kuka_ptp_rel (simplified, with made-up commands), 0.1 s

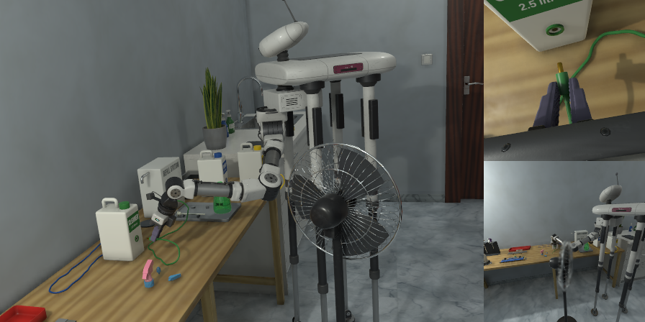R joints -70 64 71 80 -76 -78 32, 829 247 88, 40 -29 -87, -57 -82 1, 14. Torso joints 668. Base. Camera 946 1981 786, -26 -93 -25, -95 29 -9

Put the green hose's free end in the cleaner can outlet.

PTP_REL {A1 0.63, A2 0.34, A3 0.14, A4 -0.68, A5 -0.20, A6 0.37, A7 -0.06}
GRIP(0.0)
